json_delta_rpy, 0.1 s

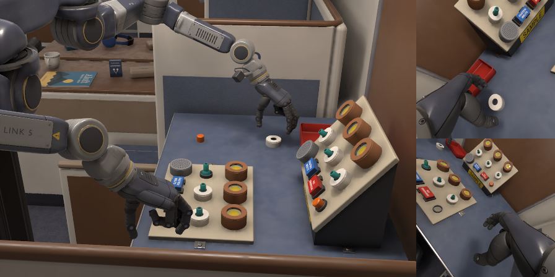R 341 -250 132, 0 0 -100, 94 34 0, 68, tips 15 5 124, 24 88 126, 6 88 126, -10 40 66, -22 39 59. L 587 354 60, 0 0 -100, -94 35 1, 75, tips 15 -2 125, 24 -92 126, 6 -92 126, -10 -41 66, -22 -39 59. Base. Camera 490 -989 699, -6 89 -46, 100 7 0

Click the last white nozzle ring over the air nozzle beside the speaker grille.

{"left": {"position": {"x": 0.1, "y": -0.2, "z": -0.5}, "grip": 0.78}}
